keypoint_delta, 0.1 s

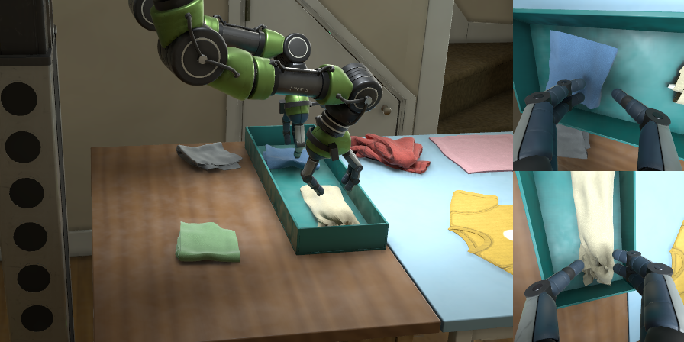R 184 678 1521, 18 94 28, 95 -24 18, 41, tips 0 -30 145, 12 28 147, -12 28 146. L 119 715 1836, 3 97 25, 19 24 -95, 38, tips 0 28 146, 12 -27 146, -12 -27 146. Base. Camera 788, 1 39 92, 100 -4 0

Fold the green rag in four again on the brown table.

R500500500505499501496501499t500499500i500500500m500501500 L498486502506501482503506492t500500500i500499500m500500500 B500500500
